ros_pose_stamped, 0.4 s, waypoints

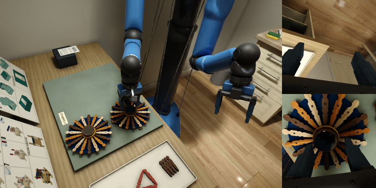R 466 79 81, 2 1 -100, 87 -50 1, 60. L 325 461 201, 29 29 -91, -4 96 29, 94. Base. Camera 873 402 693, -59 -38 -72, -61 79 8
right_pose: {position: {x: 0.4659, y: 0.0793, z: 0.0814}, orientation: {x: -0.865, y: -0.502, z: -0.009, w: 0.001}}
right_gripper: {position: 0.0599}
left_pose: {position: {x: 0.3255, y: 0.4613, z: 0.2006}, orientation: {x: 0.001, y: 0.978, z: 0.147, w: 0.146}}
left_gripper: {position: 0.0940}
base: {forward: 0.0000, left: 0.0000, turn_left: 0.000}

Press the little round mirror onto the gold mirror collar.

right_pose: {position: {x: 0.4436, y: -0.0453, z: 0.1492}, orientation: {x: -0.857, y: -0.498, z: -0.128, w: -0.011}}
left_pose: {position: {x: 0.3253, y: 0.4606, z: 0.2009}, orientation: {x: 0.001, y: 0.978, z: 0.147, w: 0.146}}
base: {forward: -0.0001, left: 0.0000, turn_left: 0.000}
